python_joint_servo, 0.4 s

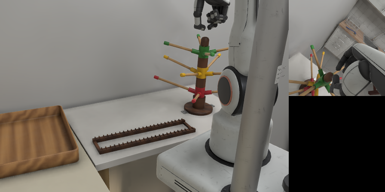R joints 27 4 100 -61 79 60, 485 -352 351, -1 0 -100, -12 -99 1, 5, tips 24 48 155, 25 85 157, 9 62 105, -14 57 94, -30 56 85. Torso joints 539. Base. Camera -327 658 617, 70 -59 -40, -64 -77 2
arm.servo_j([0.474, 0.078, 1.750, -1.061, 1.371, 1.052])
arm.gripper.move(0.005)
arm.move_thumb(0.024, 0.048, 0.155)
arm.move_index(0.025, 0.085, 0.157)
arm.move_middle(0.009, 0.062, 0.105)
arm.move_ring(-0.014, 0.057, 0.094)
arm.move_little(-0.030, 0.056, 0.085)
torso.move(0.539)
base.move(0.000, 0.000, 0.000)

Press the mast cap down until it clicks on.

arm.servo_j([0.476, 0.085, 1.776, -1.053, 1.340, 1.101])
arm.move_little(-0.030, 0.055, 0.084)
